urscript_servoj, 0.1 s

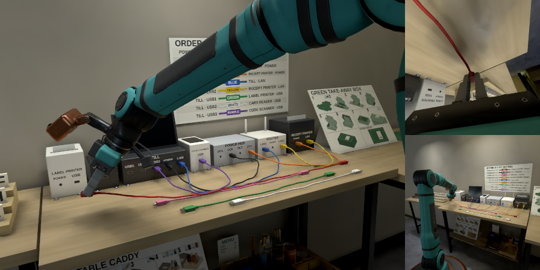R joints -30 6 106 33 46 -63, 649 441 78, 16 55 -82, -96 28 0, 12. Camera -97 413 330, 93 -32 -19, -34 -94 -5
servoj([-0.5223, 0.1073, 1.8455, 0.5819, 0.8075, -1.0937])
rq_move(228)

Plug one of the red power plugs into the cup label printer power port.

servoj([-0.5592, 0.1179, 1.8297, 0.4610, 0.6901, -0.8050])
rq_move(254)
